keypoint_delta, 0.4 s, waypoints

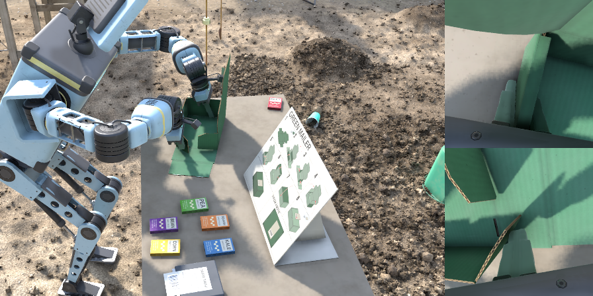R -132 1103 1565, 16 95 27, -7 28 -96, 0. L -29 1131 1833, 33 95 -2, -12 2 -99, 10. Base. Camera 1948, 1 58 81, 100 -1 0

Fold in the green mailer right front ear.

R559511564454502501451504492 L500516495503499511502498502 B500500500
